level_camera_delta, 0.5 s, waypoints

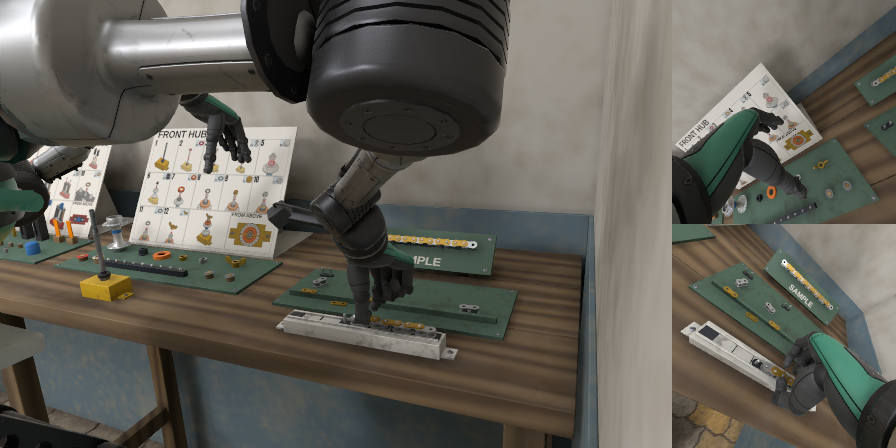R 33 331 666, 0 100 0, 42 0 91, 9, tips 18 29 107, 18 61 108, 7 44 74, -10 40 66, -21 39 59. L -218 147 989, 0 100 0, -43 0 -90, 96, tips 15 12 123, 21 -106 124, 4 -106 125, -13 -107 122, -28 -104 102. Base. Camera 370, -2 28 96, 100 6 0

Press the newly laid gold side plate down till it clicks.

R499503500500500500491t500506500i501490500m500499499r500500500l500500500 B500500500
